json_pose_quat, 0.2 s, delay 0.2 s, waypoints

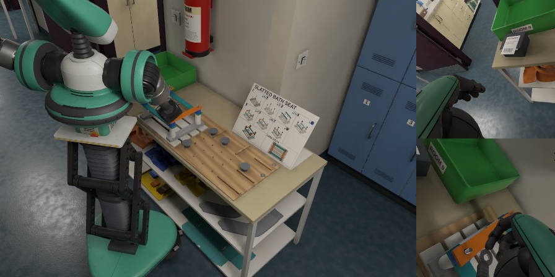R 478 -20 190, -2 -2 -100, 98 -19 -2, 10, tips 18 29 107, 18 64 108, 7 44 67, -10 41 59, -22 41 53. L 329 379 331, 0 0 -100, -100 -1 0, 96, tips 15 12 123, 21 -106 124, 4 -106 125, -13 -107 122, -28 -104 102. Base. Camera -1022 -634 1220, 75 13 -65, 18 -98 2
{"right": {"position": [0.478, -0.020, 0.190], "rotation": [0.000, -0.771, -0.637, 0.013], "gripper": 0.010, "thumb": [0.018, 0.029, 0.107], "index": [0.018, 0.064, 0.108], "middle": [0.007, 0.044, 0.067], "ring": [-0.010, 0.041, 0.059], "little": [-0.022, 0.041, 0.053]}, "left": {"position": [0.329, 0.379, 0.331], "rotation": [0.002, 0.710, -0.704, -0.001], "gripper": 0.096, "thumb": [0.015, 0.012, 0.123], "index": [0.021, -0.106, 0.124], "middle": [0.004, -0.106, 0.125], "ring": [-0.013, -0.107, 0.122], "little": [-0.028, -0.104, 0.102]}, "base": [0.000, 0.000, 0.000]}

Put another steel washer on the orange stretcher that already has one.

{"right": {"position": [0.489, -0.004, 0.170], "rotation": [0.007, -0.754, -0.657, 0.009], "gripper": 0.000, "thumb": [0.017, 0.031, 0.106], "index": [0.019, 0.061, 0.106], "little": [-0.021, 0.041, 0.053]}, "left": {"rotation": [0.000, 0.707, -0.707, 0.000]}}
